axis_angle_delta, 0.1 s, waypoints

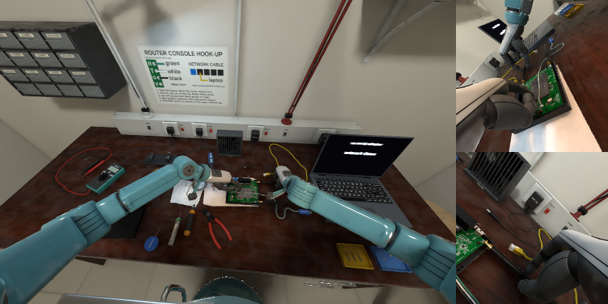R 527 -186 770, 20 0 -98, 98 -1 20, 5, tips 15 33 124, 16 61 125, 7 45 69. L 483 35 764, 4 -14 -99, -32 94 -15, 0, tips 33 -78 95, 29 -110 121, 5 -40 64. Base. Head 3 47. Camera 155 5 1343, 69 4 -73, 6 -100 0

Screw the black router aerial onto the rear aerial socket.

right position: 0.1 -0.1 -0.1; rotation: -0.04 -1.00 -0.01 10.6; gripper: 0.5; thumb: 0.0 0.0 0.0; index: 0.0 0.0 0.0; middle: 0.0 -0.2 0.3
left position: 0.0 0.0 -0.1; rotation: 0.93 0.00 0.36 0.8; thumb: 0.1 0.0 0.0; index: 0.0 0.1 0.1; middle: 0.0 0.0 0.0
base: 0.0 0.1 0.0
head: -0.1 0.0
